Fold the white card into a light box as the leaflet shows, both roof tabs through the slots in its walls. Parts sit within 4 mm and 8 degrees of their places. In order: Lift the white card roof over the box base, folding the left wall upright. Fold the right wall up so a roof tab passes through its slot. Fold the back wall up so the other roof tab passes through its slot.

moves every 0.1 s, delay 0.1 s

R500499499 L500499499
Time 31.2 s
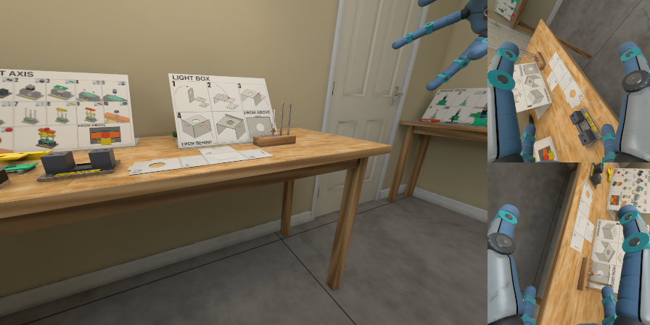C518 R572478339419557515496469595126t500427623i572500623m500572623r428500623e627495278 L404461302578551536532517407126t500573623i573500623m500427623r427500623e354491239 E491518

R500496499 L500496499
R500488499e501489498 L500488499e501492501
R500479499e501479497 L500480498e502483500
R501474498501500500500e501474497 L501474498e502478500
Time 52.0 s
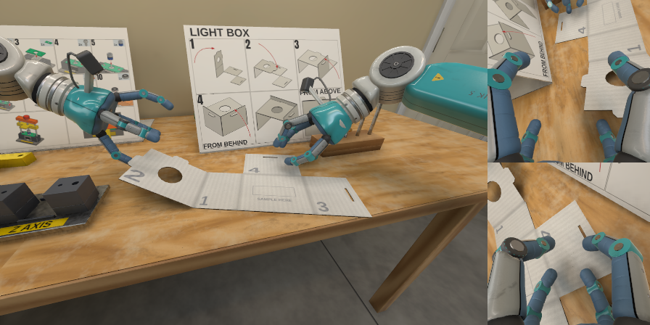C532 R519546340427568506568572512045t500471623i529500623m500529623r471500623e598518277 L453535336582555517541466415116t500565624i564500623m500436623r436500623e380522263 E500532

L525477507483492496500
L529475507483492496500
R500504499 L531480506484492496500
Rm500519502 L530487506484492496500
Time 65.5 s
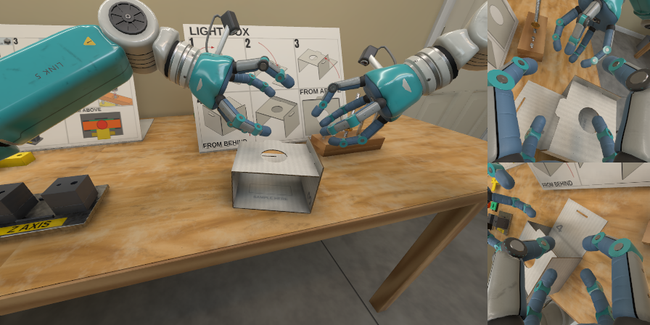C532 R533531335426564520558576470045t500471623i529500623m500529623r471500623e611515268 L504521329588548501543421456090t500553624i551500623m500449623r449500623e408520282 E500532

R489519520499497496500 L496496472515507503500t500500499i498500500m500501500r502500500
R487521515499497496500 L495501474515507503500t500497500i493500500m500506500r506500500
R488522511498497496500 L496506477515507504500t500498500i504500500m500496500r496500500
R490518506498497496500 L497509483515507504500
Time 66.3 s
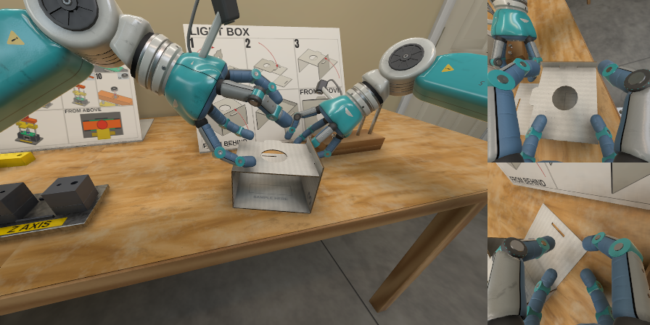C532 R526546345431572510568568473045t500471623i529500623m500529623r471500623e600515278 L501524314584554505537449422085t500549623i549500623m500451623r451500623e399522277 E500532

hold
hold
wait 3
L500498500
hold
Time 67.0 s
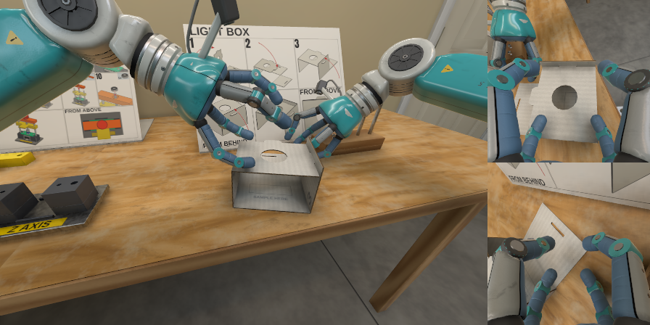C532 R526546344431572510568568473045t500471623i529500623m500529623r471500623e600515278 L501524314584555505537450422085t500549623i549500623m500451623r451500623e399522277 E500532

hold
hold
R498498501 L498504502500499500500
R496498503 L497508505
R496499503 L498506502502499500500
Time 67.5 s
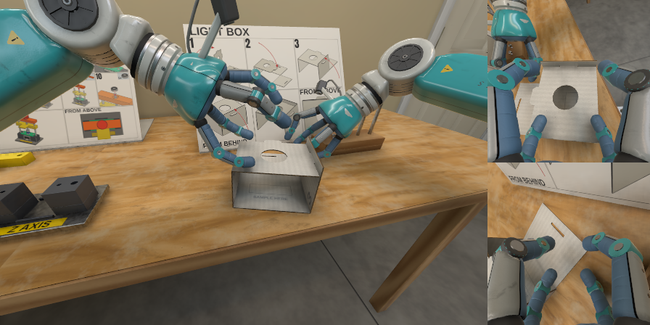C532 R526546345431572510568568473045t500471623i529500623m500529623r471500623e600515278 L501525315584555505538450422085t500549623i549500623m500451623r451500623e399522277 E500532

R498499501 L499501496504500499500
R499499499 L499500492508500499500
R498499499 L499498489510500499500r496500500
R497499499 L500497488510500499500r494500501e496509488
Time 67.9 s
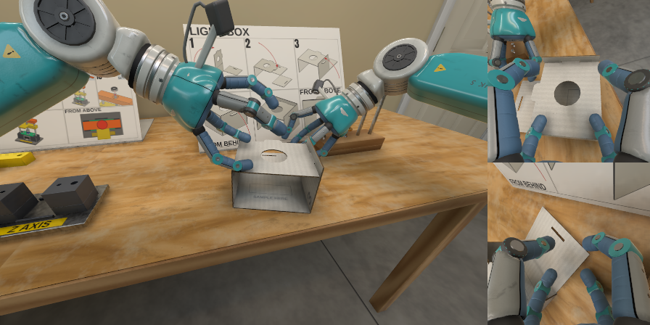C532 R524546346431572510568568473045t500471623i529500623m500529623r471500623e598515279 L500526314584553510537456418085t500549623i549500623m500451623r455500623e397524274 E500532

R495498500 L500498489510500499500
R491498501 L500499493r493500501
R488499501 Lr493500500
R489498501 L501501503496499500500r492500500
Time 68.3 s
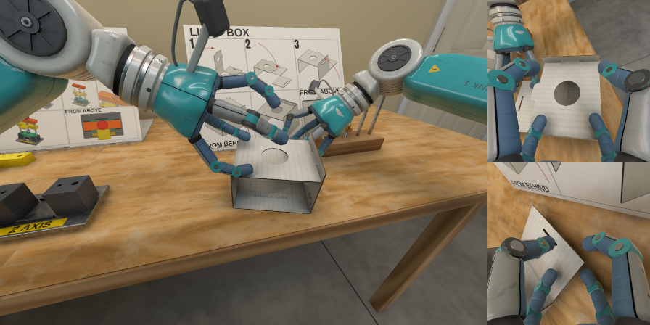C532 R522546346431572510568568473045t500471623i529500623m500529623r471500623e597515280 L499525311585551515537464414085t500549623i549500623m500451623r455500623e396526271 E500532

R493497500500499500500 L501502508490498500500r491500500
R497495499500498501500 L501503511486497500500r490500500
R499492499500497502500 L500505512484496500500r490500500
R500487498501495503500 L500506511485496500500
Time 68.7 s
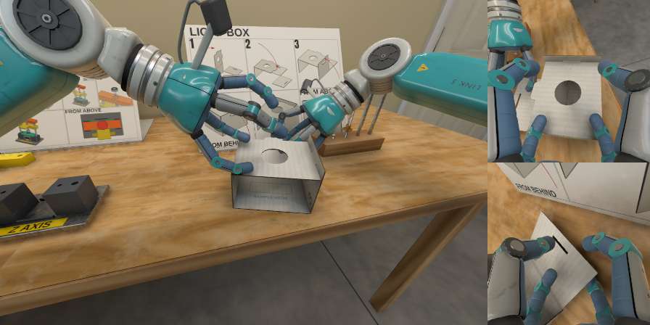C532 R519545346431571509568569474045t500471623i529500623m500529623r471500623e595514281 L500526314584553510540451422085t500549623i549500623m500451623r453500623e398525274 E500532

R499482497501494504500 L500506509488496500500r490500499
R499479493501492505500 L499505505493497500500
R498478487502491505500 L499504501497498500500
R497480483502491505500e502503497
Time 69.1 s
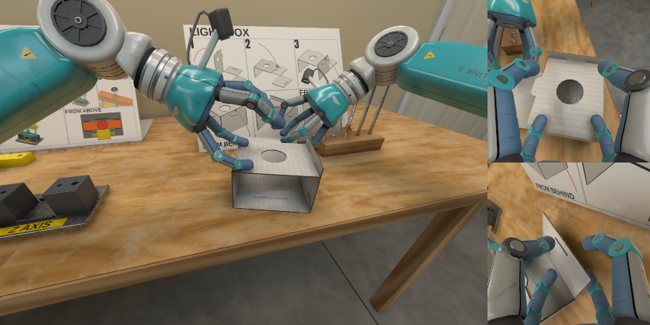C532 R518538344426567502565574482046t500471623i529500623m500531623r471500623e596513281 L499527317584554505543440433084t500549623i549500623m500452623r451500623e400524275 E500532

R496483481501491505500 L500503499500500501500
R495487481500494504500m500497499 Lm500497501
R496491483500497502500 Lr491500500
R497494486
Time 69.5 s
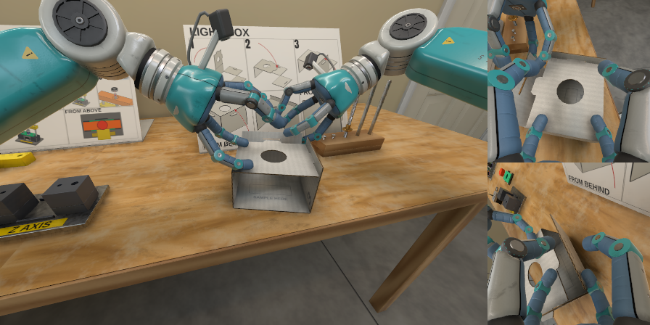C532 R516532337422562496562578490046t500471623i529500623m500530623r471500623e597514280 L499527317584554505543439433083t500549623i549500623m500453623r451500623e400524276 E500532

R497496489 Lm500496500
R498498492m500498500
R499498495 Lm500495500
R500499496
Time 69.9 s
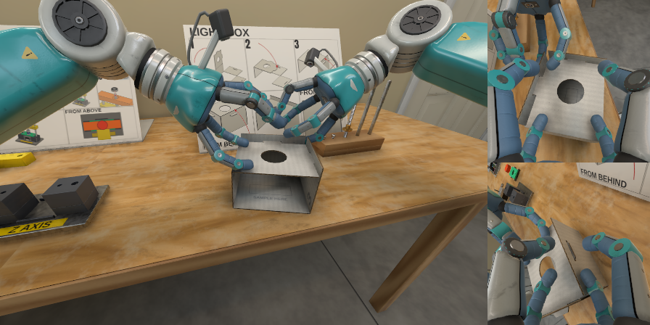C532 R515530332421562495562578491045t500471623i529500623m500529623r471500623e598515278 L499527317584554505544440433083t500549623i549500623m500453623r451500623e400524276 E500532

R499499496 Lm500494500
hold
Lm500494499
R500499499 Lm500493499
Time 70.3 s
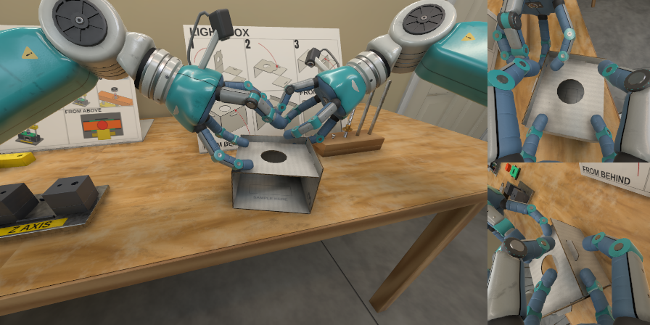C532 R515530331421562495562578490044t500471623i529500623m500528623r471500623e599516278 L499527317584554505543439433084t500549623i549500623m500452623r451500623e400524276 E500532

Rm500500501
R500498500t500496500i504500500m500505500r496500500 Lr491500500
R501497504t500488500i513500500m500515500r487500500 L500499499m500493500
R504494508t500486500i514500500m500520499r486500500 L499493499m500492500
R511484505m500514500 L499485499
R520474499i506500500m500506500r494500500 L497477498m500499500r498500499
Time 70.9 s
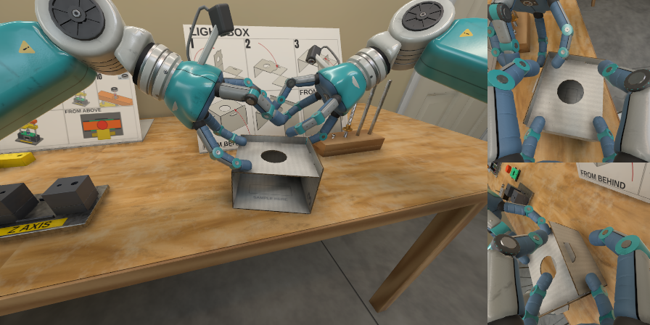C532 R516528333421562495562578490070t500459623i540500623m500542623r460500623e599514279 L499525317584555505544440433089t500549623i549500623m500446623r445500624e400523276 E500532

R528468491 L487470495m500504500r505500500
R533467483m500499500 L474466492m500505500r507500500
R536469475 L463469488r506500500e473491493
R536473471 L457474484
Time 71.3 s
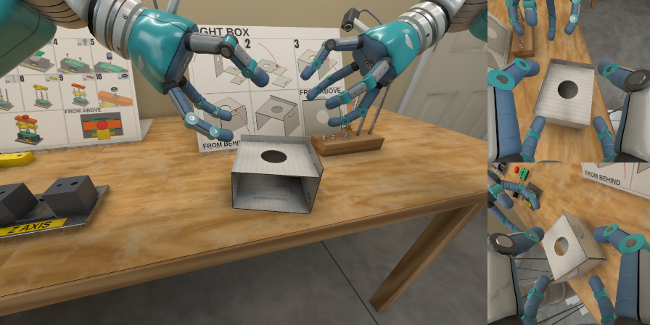C532 R529515328421562495562578490075t500456623i544500623m500545623r456500623e607509276 L491513315584555506544440433087t500549623i549500623m500449623r448500623e395518278 E500532

R529480474 L462481484
R520486480 L471488488m500501500
R511493489 L484494494
hold
